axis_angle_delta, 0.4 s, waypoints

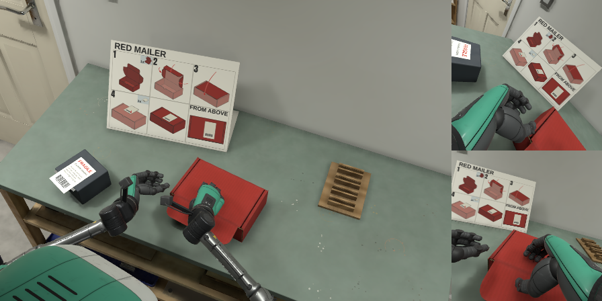R 579 30 91, 25 40 -88, 97 -13 22, 46, tips 15 16 124, 21 77 125, 4 78 125, -12 79 121, -27 80 109. L 594 146 100, 72 -57 -39, -55 -81 18, 24, tips 15 -28 124, 21 -66 125, 4 -66 125, -12 -67 121, -28 -69 109. Base. Camera -111 -311 1280, 59 22 -78, 38 -93 3

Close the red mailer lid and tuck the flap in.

right position: -0.1 -0.1 0.0; rotation: 0.37 0.91 -0.19 0.3; gripper: 7.5; thumb: 0.0 -1.6 0.0; index: 0.0 1.6 0.0; middle: 0.0 1.6 0.0; ring: -0.2 1.7 0.0; little: 0.0 1.3 -0.2
left position: 0.5 -0.8 -1.4; rotation: 0.47 -0.74 0.48 0.4; gripper: 2.4; thumb: 0.0 0.0 0.0; index: 0.0 0.0 0.0; middle: 0.0 -0.1 0.0; ring: 0.0 0.0 0.0; little: 0.0 0.1 0.0
base: 0.0 0.0 -0.1
